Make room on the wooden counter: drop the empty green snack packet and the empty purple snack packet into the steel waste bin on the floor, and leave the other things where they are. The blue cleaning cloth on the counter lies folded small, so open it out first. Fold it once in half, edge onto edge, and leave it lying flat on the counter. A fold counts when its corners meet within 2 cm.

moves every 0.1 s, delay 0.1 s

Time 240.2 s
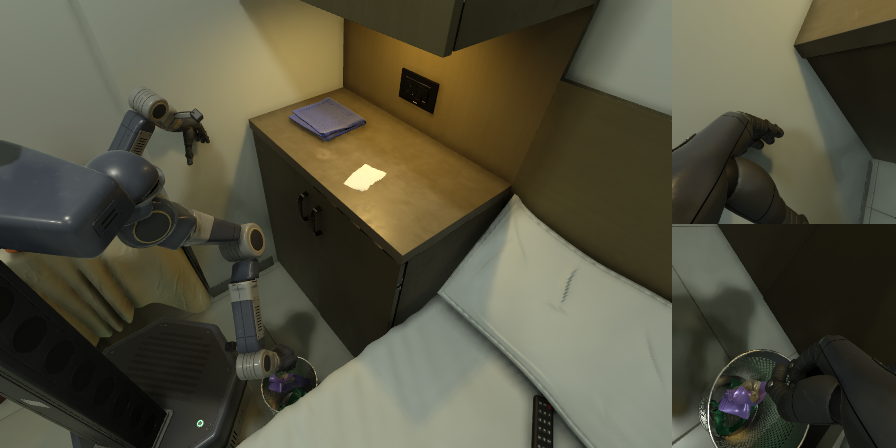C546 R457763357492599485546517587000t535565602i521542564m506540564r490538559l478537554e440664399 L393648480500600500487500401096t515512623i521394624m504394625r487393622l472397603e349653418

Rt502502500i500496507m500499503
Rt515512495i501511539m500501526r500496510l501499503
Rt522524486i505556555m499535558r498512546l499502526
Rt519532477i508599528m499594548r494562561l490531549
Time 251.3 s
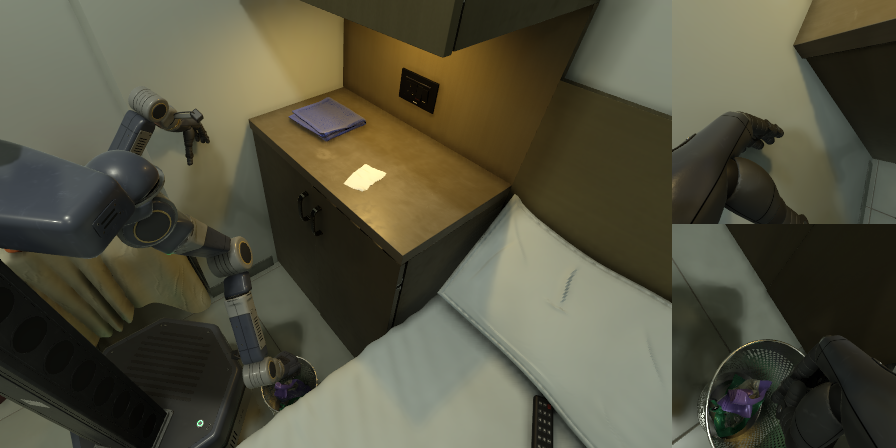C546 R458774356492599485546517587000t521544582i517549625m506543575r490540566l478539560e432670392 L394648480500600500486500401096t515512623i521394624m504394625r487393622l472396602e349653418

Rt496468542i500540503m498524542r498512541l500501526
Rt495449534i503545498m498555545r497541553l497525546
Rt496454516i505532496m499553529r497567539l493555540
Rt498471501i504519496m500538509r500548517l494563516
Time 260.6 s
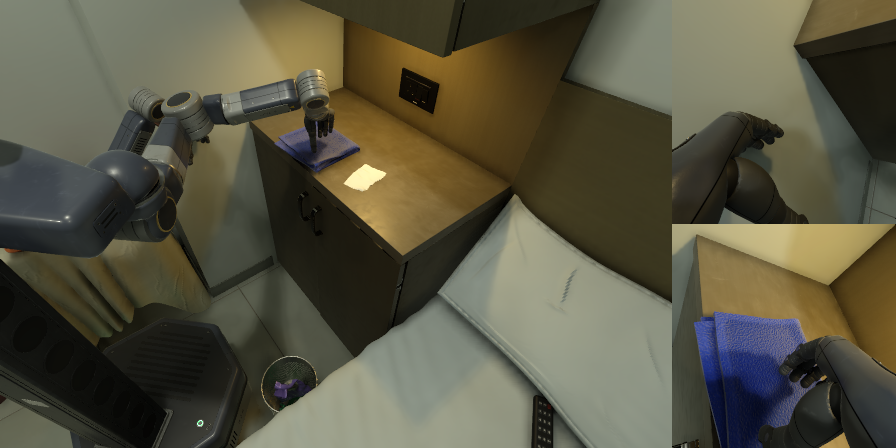C546 R485633469500600502497498600047t516519624i521580625m504582625r488582621l472584609e416595438 L393648480500600500487500401096t515512623i521394624m504394625r487393622l472396602e349653418

R500495487500483500500i500502500m500501500
R500496487500483500500t500499500i500497500m500498500r500498500l500497500e518493497
R500496487500483500500e517488496
R500496487500483500500t500502500i500499500m500499500r500496500l500497500e516486495
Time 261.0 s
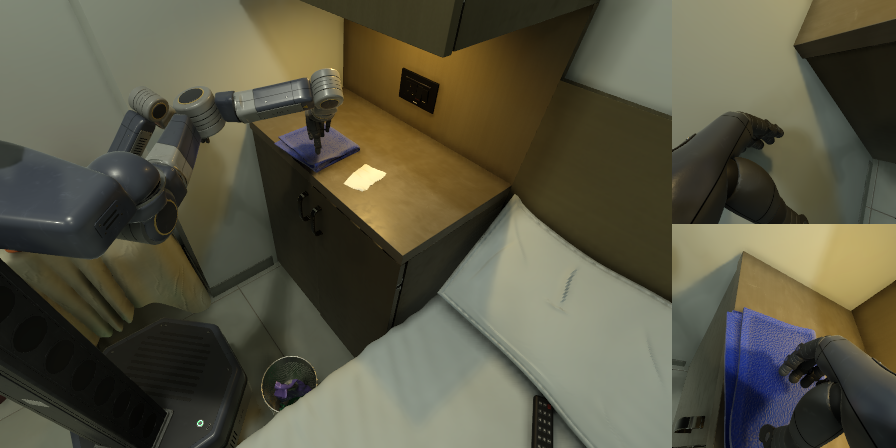C546 R486632464500600502471498596055t515511624i521582625m504582625r488583621l472584609e424592437 L393648480500600500487500401096t515512623i521394624m504394625r487393622l472396602e349653418

R500496487500484500500t501513499i500494500m500497500e515485494
R500496487500484500500t500504500i500496500m500496500r500497500l500497500e515487494
R499496487500483500500t500510499i500494500r500498500e515489494
R499496489500486500500t499497500i500500501e512489494
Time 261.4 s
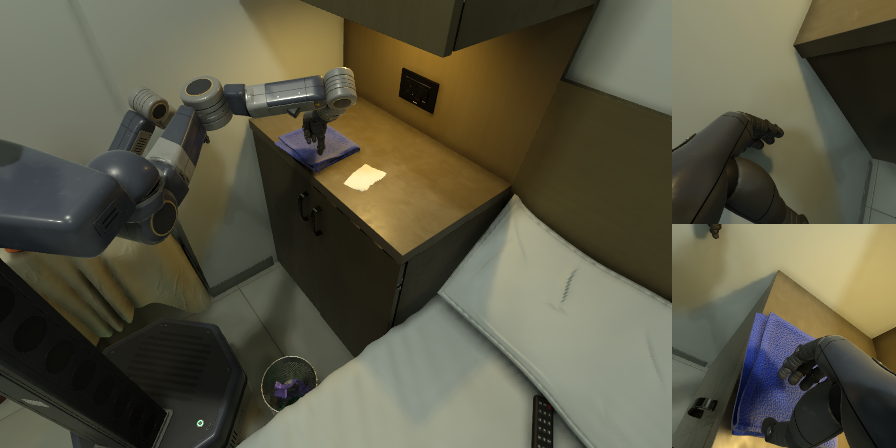C546 R486630458499600502448498585043t516519624i521577625m504578625r488579621l472581609e430586434 L393648480500600500487500401096t515512623i521394624m504394625r487393622l472396602e349653418

R500497494500493500500i500501500
R499499498
hold
R499499499500500500500
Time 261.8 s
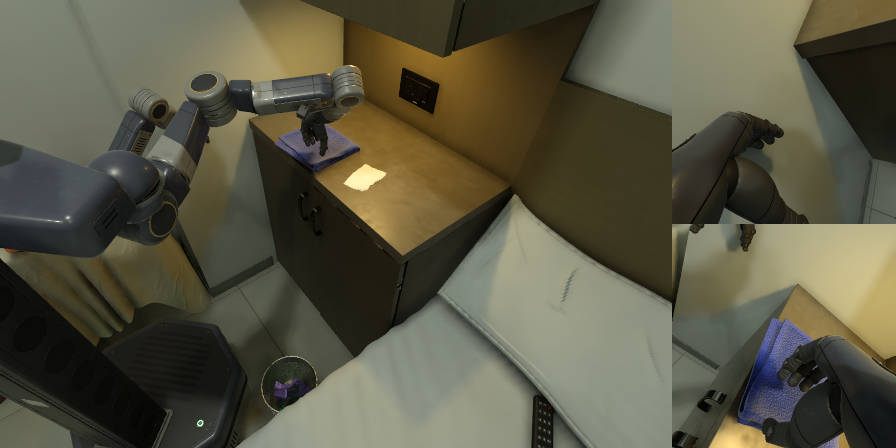C546 R486630457499600502440498580045t515517624i521577625m504577625r488578621l472580609e431584433 L393648480500600500487500401096t515512623i521394624m504394625r487393622l472396602e349653418

R500505499e502501500
R503521499e504500499
R504530500e505502499
R502524500e503501499
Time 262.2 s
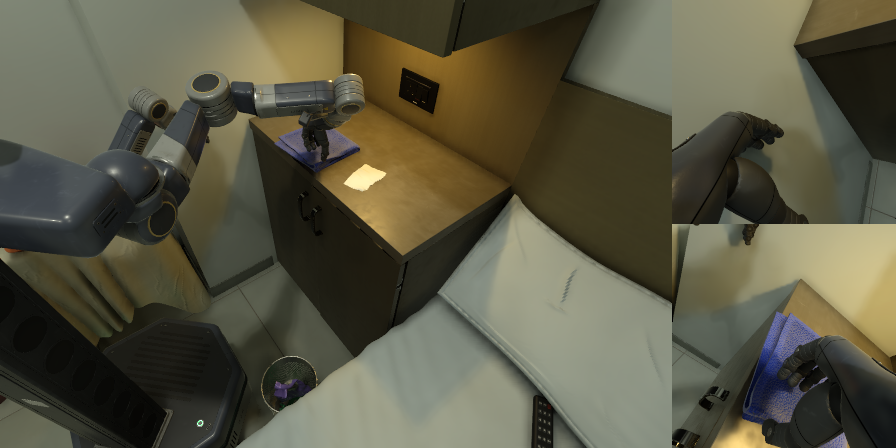C546 R488638457499600502440498580045t515517624i521577625m504577625r488578621l472580609e433585433 L393648480500600500487500401096t515512623i521394624m504394625r487393622l472396602e349653418

R499513499e501498499
hold
hold
Rt500502500i500498500m500498500r500498500l500498500
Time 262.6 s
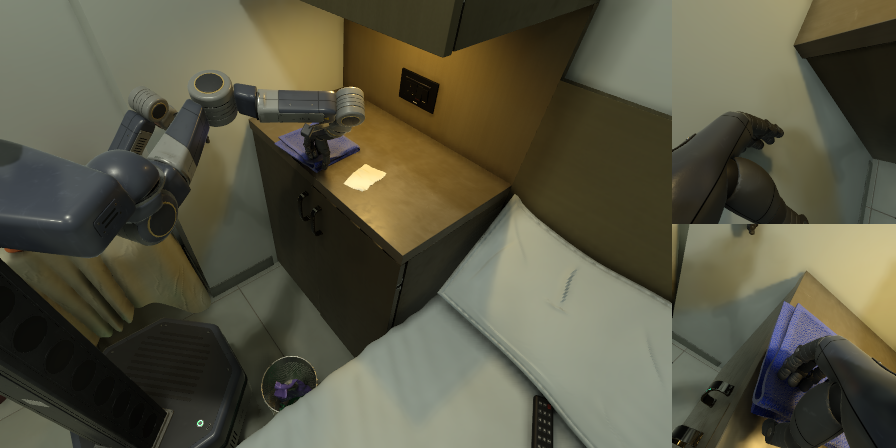C546 R488641457499600502440498580045t515517624i521577625m504577625r488578621l472580609e433584433 L393648480500600500487500401096t515512623i521394624m504394625r487393622l472396602e349653418

Rt500505500i500496500m500495500r500495500l500496500
Ri500495500l500496500
R499500499t500504500i500495500m500495500r500495500l500495500
Rt500503500i500496500m500495500r500495500l500495500
Rt500503500i500496500m500495500r500495500l500495500
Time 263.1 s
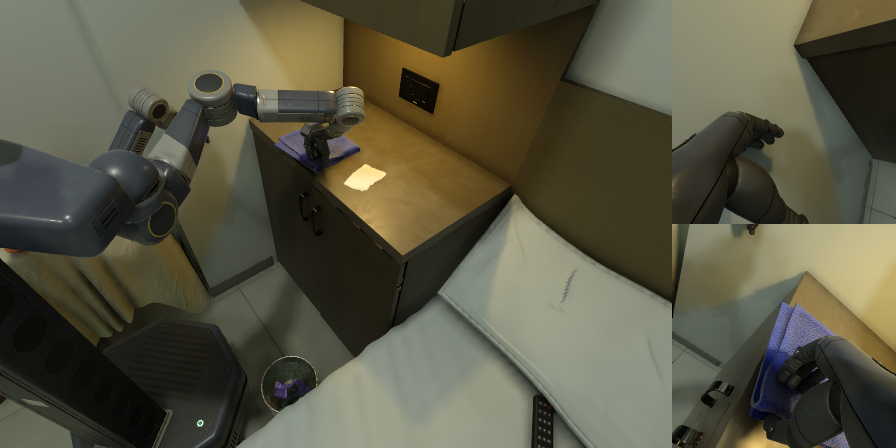C546 R488641457499600502440498580036t515521624i521573625m504572625r488573621l472574609e433584433 L393648480500600500487500401096t515512623i521394624m504394625r487393622l472396602e349653418

Rt500503500i500496500m500495500r500495500l500495500
Rt500504500i500496500m500495500r500495500l500495500
Ri500496500m500495500r500495500l500495500
Rt500504500i500495500m500495500r500495500l500494500
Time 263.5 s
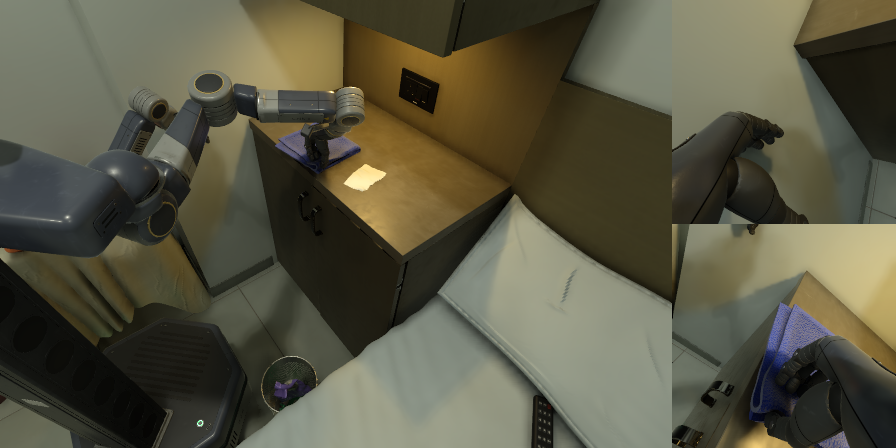C546 R488641457499600502440498580027t515525624i521568625m504567625r488567622l472568609e433584433 L393648480500600500487500401096t515512623i521394624m504394625r487393622l472396602e349653418

Rt500504500i500495500m500494500r500495500l501494500
Rt500504500i500495500m500494500r500495500l501494500
Rt500504500i500495500m500494500r500495500l500494500
Rt500505500i500495500m500494499r500495500l500495500
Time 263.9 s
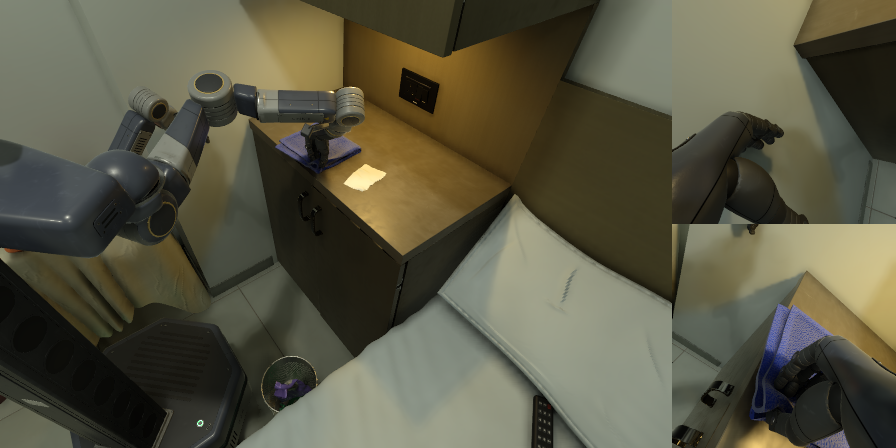C546 R488641457499600502440498580018t515529624i521563625m504561626r488561622l473561609e433584433 L393648480500600500487500401096t515512623i521394624m504394625r487393622l472396602e349653418

Rt500505500i500495500m500493499r500495500l500494500
Rt500506500i500494500m500493499r500495500l500494500
Rt501506500i500494500r500495500l500494500
Rt501507499i500493499m500493499r500495500l500494500
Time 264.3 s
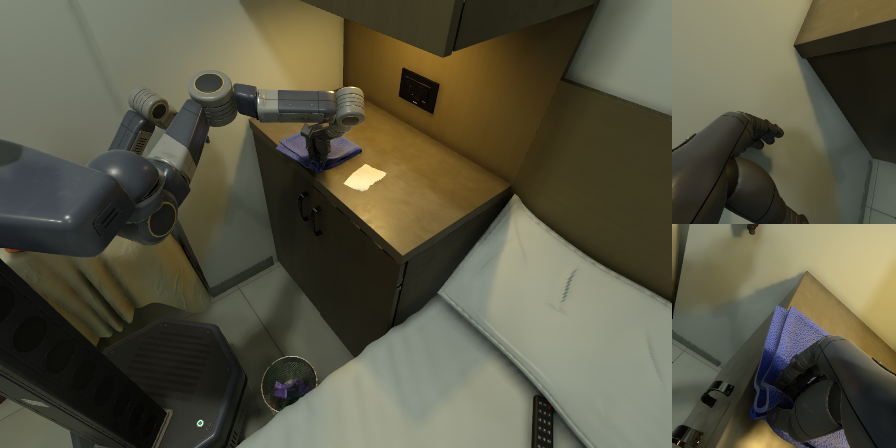C546 R488641457499600502440498580010t514532625i521558626m503556626r488555622l472554610e433584433 L393648480500600500487500401096t515512623i521394624m504394625r487393622l472396602e349653418

Rt501509499i500492499m501493499r500494500
Rt501504499i500492499m501493499r500494500
Ri500492498m501497499
Rt502517495i499491496m500494497
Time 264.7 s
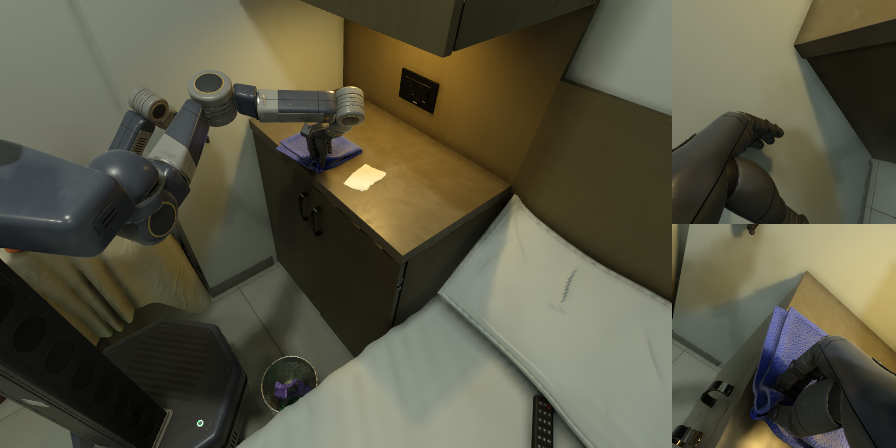C546 R488641457499600502440498580006t514532626i521553627m504552627r488548622l472549610e433584433 L393648480500600500487500401096t515512623i521394624m504394625r487393622l472396602e349653418

Rt504532488i498486494m500491495
Rt506544479i498481490m501488493
Rt507544478i499480489
Rm501488493
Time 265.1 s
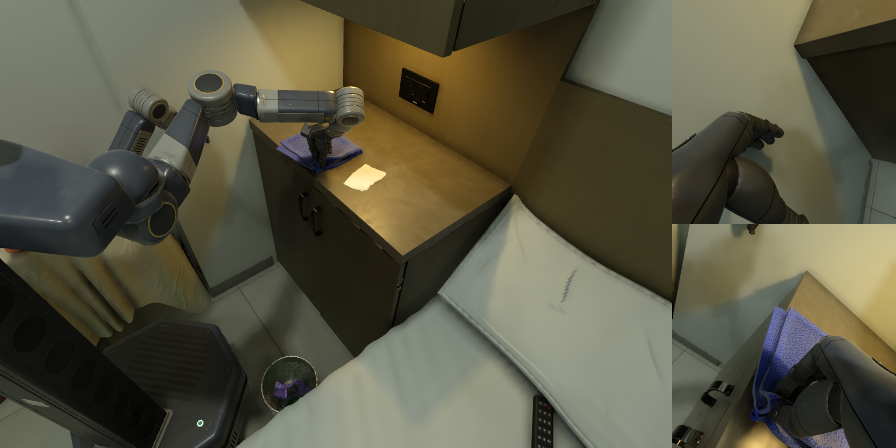C546 R488641457499600502440498580002t513534625i520552626m504552626r488547622l472549610e433584433 L393648480500600500487500401096t515512623i521394624m504394625r487393622l472396602e349653418

Rm500487493
Rt506540479i498477489
hold
R499499500
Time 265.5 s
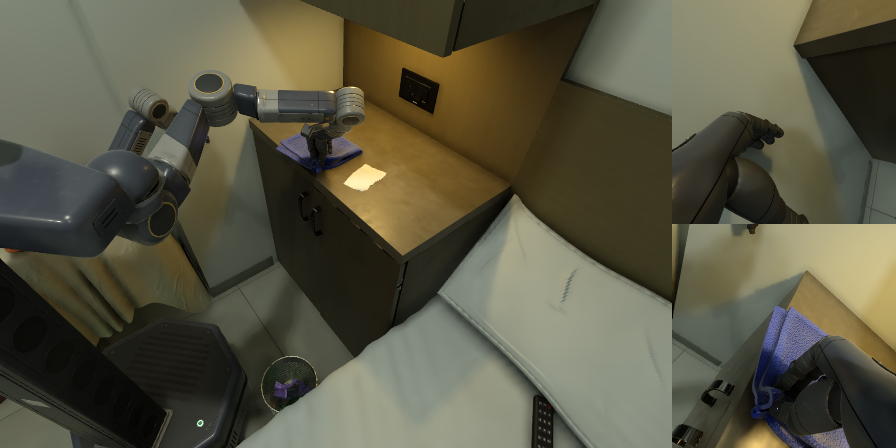C546 R488641456499600502440498580001t515537625i521553626m506552626r488547622l472549610e433584433 L393648480500600500487500401096t515512623i521394624m504394625r487393622l472396602e349653418

R500490501
R502478502
R503471502
R503471502
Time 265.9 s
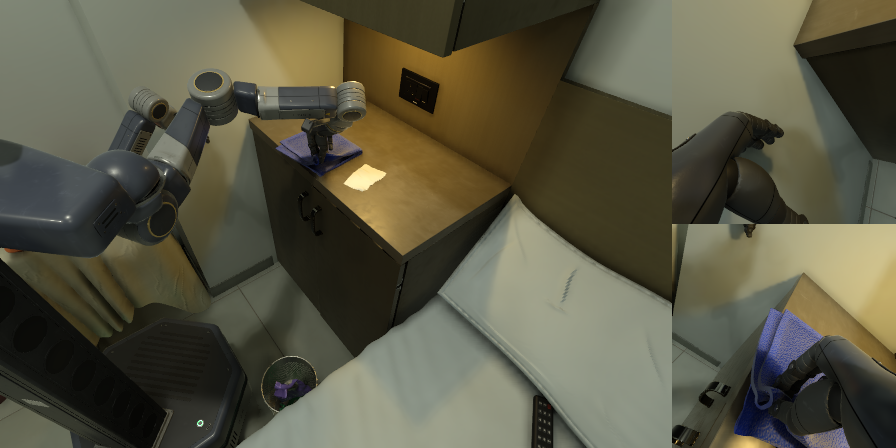C546 R489635457499600502440498580001t515537625i522553626m507552626r488547622l472549610e434581432 L393648480500600500487500401096t515512623i521394624m504394625r487393622l472396602e349653418

R502480501
hold
R499498500
hold
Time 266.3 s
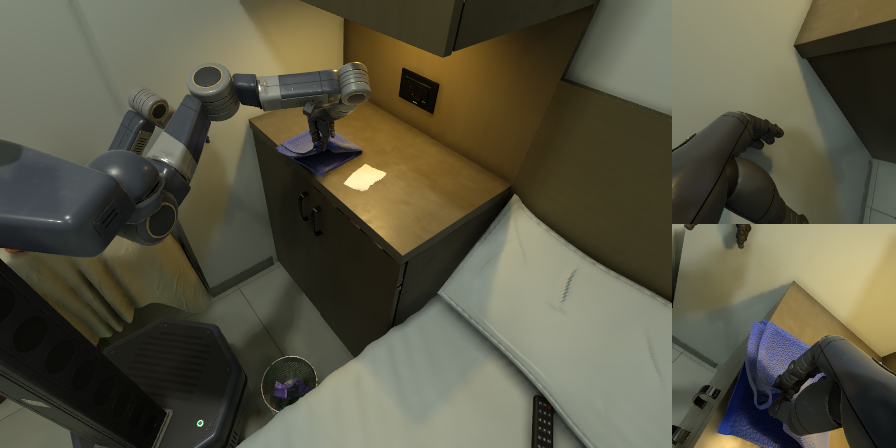C546 R490629458499600501440498580001t515537625i522553626m507552626r488547622l472549610e435579431 L393648480500600500487500401096t515512623i521394624m504394625r487393622l472396602e349653418

hold
hold
R507489504504506500500
R515480510508512500500
R517476512510514501500
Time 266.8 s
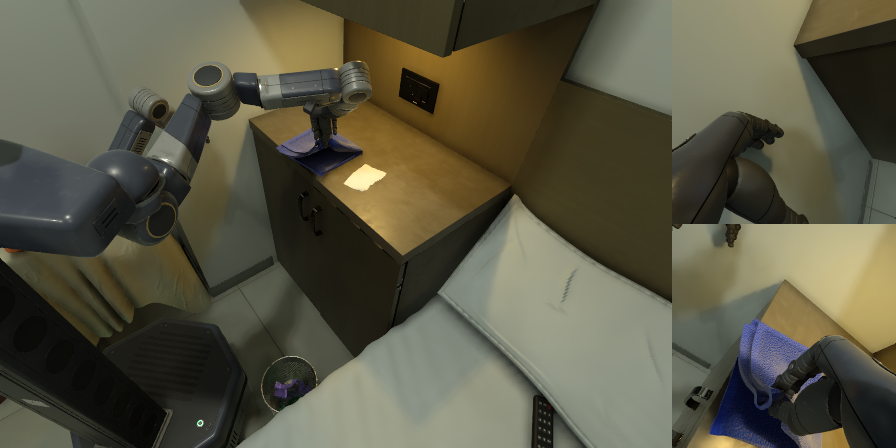C546 R493624461499600507447493585001t515537625i522553626m507553627r488547622l472549610e436577429 L393648480500600500487500401096t515512623i521394624m504394625r487393622l472396602e349653418

R517478513510515501500e506496496
R518480513510515500500e504499498
R518483513510515500500
R519486514510515500500e503503500
